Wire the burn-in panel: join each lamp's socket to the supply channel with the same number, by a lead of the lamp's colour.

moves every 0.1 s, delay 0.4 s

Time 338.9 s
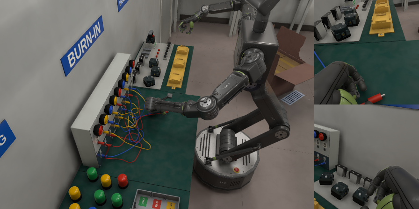C542 R549695657475582448405469496010t518529606i518565608m507543574r490541566l479539559e658654687 L513752518543590511525500403010t518471607i518435608m506456574r490460566l479461560e559688456

L501504500
hold
hold
Lt499499500i500501500
Lt499495500i500505500
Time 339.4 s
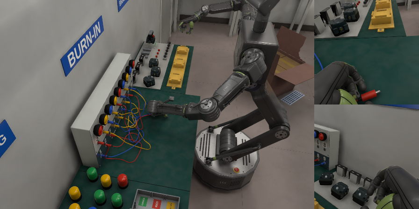C542 R549695657475582448405469496010t518529606i518565608m507543574r490541566l479539559e658654687 L513756519542590512527500404011t518471606i518435608m506456574r490460566l479461560e560690456

hold
Li500505500
Li501505500
Li501505500
Lt500498500i501505500
Lt500500499i500501499
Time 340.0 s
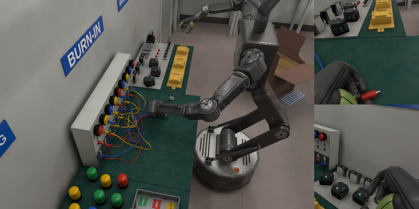C542 R549695657475582448405469496010t518529606i518565608m507543574r490541566l479539559e658654687 L513756519542590512527500404004t518467606i518440608m506456574r490460566l479461560e560690456

Lt500496498i500504498m500500498r500500499l500500498
Lt500493497i501507496m500500497r500500497
Lt500492497i501508497m500500497l501500497
Lm500500497r500500497
Lm500500497r500500497l501499498
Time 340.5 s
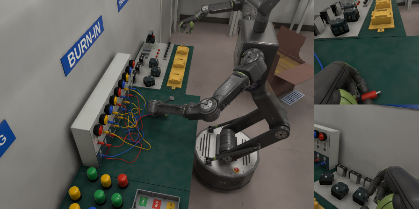C542 R549695658475582448405469496010t518529606i518565608m507543574r490541566l479539559e658654687 L513756519542590512527500404002t518466606i519443607m506456573r490460565l478461559e560690456

Lm500500497l501500498
Lm500500497r500500497l500500498
hold
Lm500500497r500499497l500500498
hold
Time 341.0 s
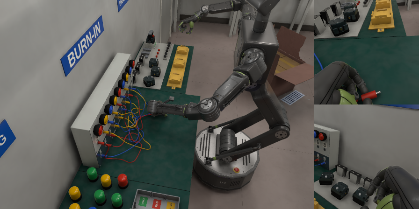C542 R549695658475582448405469496010t518529606i518565608m507543574r490541566l479539559e658654687 L513756519542590512527500404000t518465606i519444607m506456568r490460561l479460555e560690456

Lm500500497r500499498l500499498
hold
L501500498t501491496i502509495m500499498r499499499
L501495499500500500500t501486493i503513492l500499499
L500488499t501484491i503515490r500499499
L499479499t501487494i502512494r500499499l500499499
L499475498500498500500t501492496i502508496m500500499r500499499e500487492
L499477499500495500500t501493497i501508496r500499499e502486490
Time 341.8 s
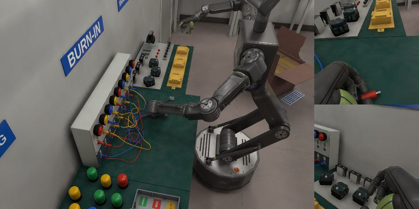C542 R549695657476582448405469496010t518529606i518565608m507543574r490541566l479539559e658654687 L513755519542590512527500404001t518465606i519444607m506455563r490458557l478459552e560690456

L499481499499491499500
L500484499499488498500t501492496
L499485500499486498500
L499485500499484498500
L499485501499482498500
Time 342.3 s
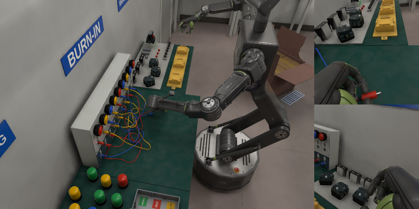C542 R549695657475582448405469496010t518529606i518565608m507543574r490541566l479539559e658654687 L513744519542590515536499407001t517465606i519444608m506455562r490457556l478458551e561684452

L499486502499482497500
L498486503499482497500
L498486503499481497500
L498487503499481497500
L498487505499482497500
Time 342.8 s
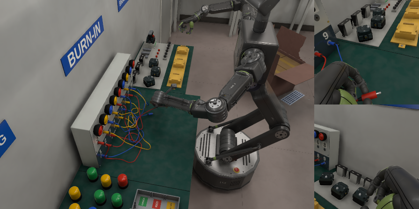C542 R549695657475582448405469496010t518529606i518565608m507543574r490541566l479539559e658654687 L512737520540588525560495420001t517465606i519444608m506455562r490457556l478458551e566679445

L498488506499482497500
L498488506500481497500
L497489507500481497500
L497490508500482497500e499492499
L497490510500482497500e496491501
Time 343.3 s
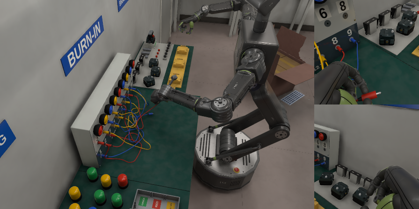C542 R549695657476582448405469496010t518529606i518565608m507543574r490541566l479539559e658654687 L510730523534587537585489448001t517465606i519444608m506455562r490457556l478458551e569675441

L496491510501481497500e496495502
L496492511501481497500e495500504
L496492511501481497500
L496493511501481498500
L496494511501481498500
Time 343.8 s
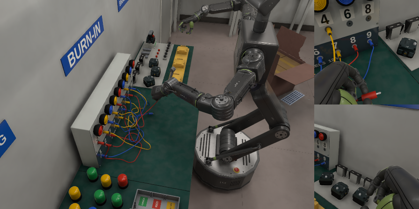C542 R549695657476582448405469496010t518529606i518565608m507543574r490541566l479539559e658654687 L508726528525585547596485476001t517465606i519444608m506455562r490457556l478458551e568671441

L496494511502482497500
L495494511502482497500
L495494511502481498500
L495495511502481499500
L494495511503481498500
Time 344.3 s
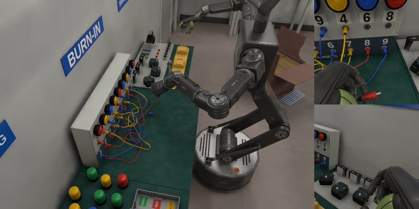C542 R549695657476582448405469496010t518529606i518565608m507543574r490541566l479539559e658654687 L504722535511582556597479512001t517465606i519444608m506455562r490457556l478458551e564673444

L494496511503482498500t503492496
L494496511502482498500
L493497511502482499500e485503520
L493497511503481499500
L493497510503481499500
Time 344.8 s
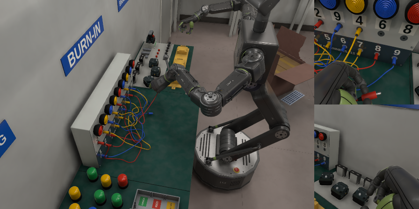C542 R549695657476582448405469496010t518529606i518565608m507543574r490541566l479539559e658654687 L500720542494580560587475543001t518465606i519444608m506455562r490457556l478458551e558676452

L493498510503482499500
L492498510503482499500
L492499511503481500500
L491499510503481500500t500492496
L491500510503482500500e489503526
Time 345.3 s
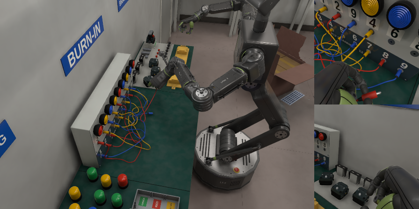C542 R549695658475582448405469496010t518529606i518565608m507543574r490541566l479539559e658654687 L495719547477577559569470566001t519465606i519444608m506455562r490457556l478458551e550679463

L491499509503482500500
L491499509503483500500
L491499508502485500500
L490500508502487501500
L486500510502490501500
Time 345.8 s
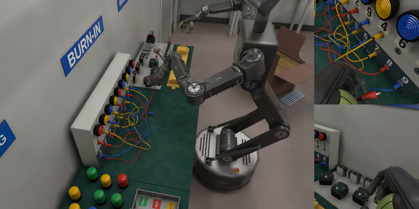C542 R549695658476582448405469496010t518529606i518565608m507543574r490541566l479539559e658654687 L489719553457574551540465585001t517465606i519444608m506455562r490457556l478458551e545682477

L483501510501493500500
L479500510501496500500
L476501509e496494519
L480501505t501491496i501509495
L486500502t501489495i501511494
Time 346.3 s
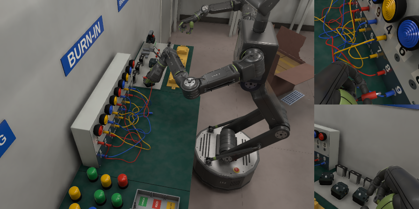C542 R549695658475582448405469496010t518529606i518565608m507543574r490541566l479539559e658654687 L482719558448573544524463590001t517465606i519444608m506455562r490457556l478458551e542683490

L493500500t501490495i501510495
Lt501492496i501508496
Li502508496
hold
hold
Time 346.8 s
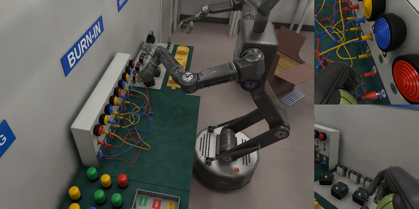C542 R549695658476582448405469496010t518529606i518565608m507543574r490541566l479539559e658654687 L472720561447573544523462590001t517465606i518444608m506455562r490457556l478458551e541681497

L497500499
L493501500
L492502500
L492502500
L492501500
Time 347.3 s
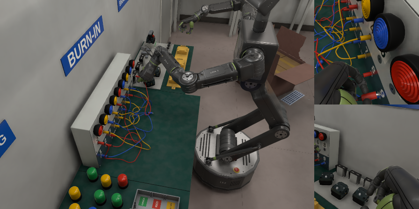C542 R549695658475582448405469496010t518529606i518565608m507543574r490541566l479539559e658654687 L472720561447573544523462590001t517465606i520444608m506455562r490457556l478458551e541681497

L493499501
L494499501
L495499500
L495499500
L496498500
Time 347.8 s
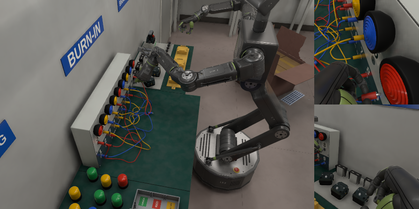C542 R549695658475582448405469496010t518529606i518565608m507543574r490541566l479539559e658654687 L467722562447573544523462590001t517465606i520444608m506455562r490457556l478458551e540681500

L497496501t502491496i500509495
L498494501t503489495i501511494
L499493501t503487494i502512493
L499493502t504486492i503514491
Lt504484491i503516490
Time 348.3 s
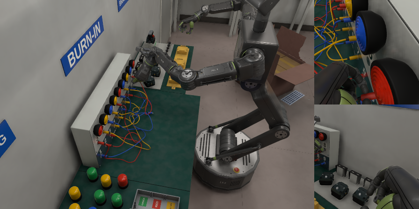C542 R549695657475582448405469496010t518529606i518565608m507543574r490541566l479539559e658654687 L465721562447573544523463590001t516465606i519444608m506455562r490457556l478458551e540681502

L498494501t504483490i503517489
hold
L498495501
hold
Lt505480487i505520486m500500501
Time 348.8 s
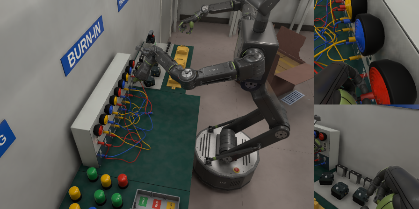C542 R549695657476582448405469496010t518529606i518565608m507543574r490541566l479539559e658654687 L465720563447573544523463590000t516464606i519444608m506455562r490457556l478458551e540680503

L498494502t506475482i506524481
L498492504i506525480
L496492504t505475482
L494492505t505475482
L492492506
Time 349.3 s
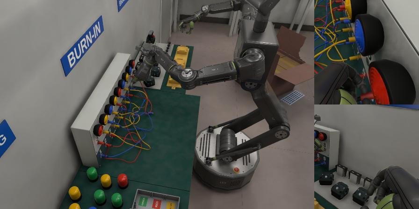C542 R549695657475582448405469496010t518529606i518565608m507543574r490541566l479539559e658654687 L465720563448573544523463590000t516464606i518443609m506455563r490457556l478458551e540680503

L492492507i507527479
L491492508
L491492509
L493493508
hold
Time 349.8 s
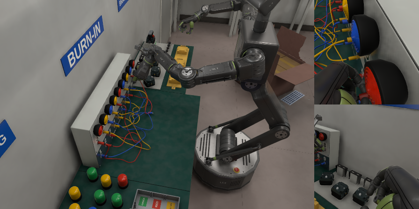C542 R549695657475582448405469496010t518529606i518565608m507543574r490541566l479539559e658654687 L464720564447573543522463590000t514462605i518441609m506455563r490457556l478458551e540679505

hold
L497496502500501501500t507480486i506527480r500500501
L501498499500500500500t505491494i503516490m500501504r500502503l500500502
L501499499t504504500i501501497m500500506r500502506l501503505
L501498499t503510502i499495498m500502508r500502509l501503507
L505494499t502511504i498494499m500501508r500501508e498495496
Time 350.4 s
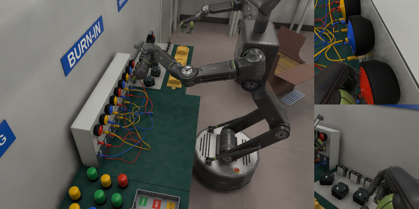C542 R549695657475582448405469496010t518529606i518565608m507543574r490541566l479539559e658654687 L463719564447573543521463590000t514461605i518440609m506455563r490457556l478458551e540679507

L512492497t501508502i498495500r500500506l500500504
L519491494t500502500m500499503r500500504
L525490492i499500500
L530491489499502500500i500501500r499500500
L532493487497505499500r500500499
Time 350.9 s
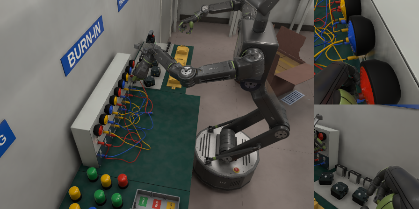C542 R549695658476582448405469496010t518529606i518565608m507543574r490541566l479539559e658654687 L464718564447574543521463590010t518471607i518435608m506457573r490460565l479461558e539678504

L531495485496509499500i500501500r500500498
L528497485495511499500e504498472
L528499481493513498500e505495470
L528500476492515498500
L526501472492516499500
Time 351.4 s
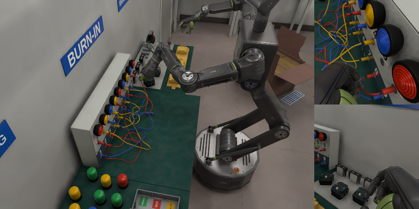C542 R549695658475582448405469496010t518529606i518565608m507543574r490541566l479539559e658654687 L479714559450575543526465590011t518471607i517435608m506456575r490460567l478461560e541680491

L525503470492516499500
L523503469493516500500
L521504468493516500500
L520505467492517501500
L519504467492516502500e524489461
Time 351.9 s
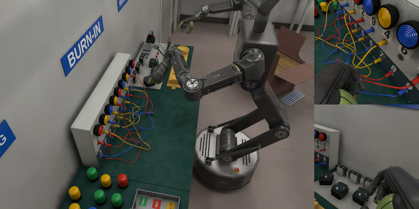C542 R549695658475582448405469496010t518529606i518565608m507543574r490541566l479539559e658654687 L495715545464582544551478583010t518471607i517435608m506456575r490460566l478461560e546678472

L519504467493516502500
L519504468493516502500
L518505469493516502500
L517504471494514503500
L516503474495512503500
